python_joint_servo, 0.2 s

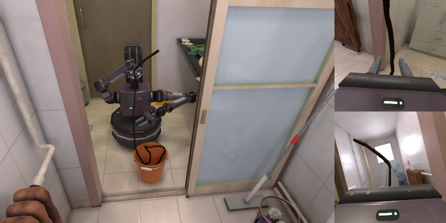R joints 137 10 -65 79 -77 -65 -35, 509 8 965, 92 -6 38, 0 -99 -16, 4. L joints 113 74 -106 135 -10 5 -82, 454 24 512, 43 -88 -19, -90 -44 0, 50. Torso joints 31. Camera 1818 22 1556, -82 13 -56, 13 99 4
right.servo_j([2.385, 0.169, -1.132, 1.371, -1.346, -1.142, -0.603])
right.gripper.move(0.004)
left.servo_j([1.965, 1.289, -1.847, 2.358, -0.180, 0.089, -1.439])
left.gripper.move(0.050)
torso.move(0.031)

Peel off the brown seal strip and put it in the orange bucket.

right.servo_j([2.385, 0.167, -1.132, 1.369, -1.349, -1.143, -0.602])
right.gripper.move(0.000)
left.servo_j([1.952, 1.249, -1.844, 2.347, -0.168, 0.061, -1.434])
left.gripper.move(0.044)
